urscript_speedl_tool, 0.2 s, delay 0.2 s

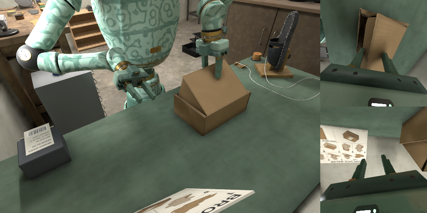R -63 349 483, 55 29 -78, 74 26 62, 44. L 177 345 618, 10 98 -14, 55 -17 -82, 52. Base. Camera 502, -3 63 78, 100 5 0

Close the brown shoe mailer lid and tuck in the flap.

speedl(in_tool([0.043, -0.224, 0.092, -0.01, 0.28, -0.88]), a=5) # right
rq_move(153) # right
speedl(in_tool([-0.001, -0.043, 0.046, -0.39, 0.01, -0.01]), a=5) # left
rq_move(138) # left
set_base([0.000, 0.000, 0.00])
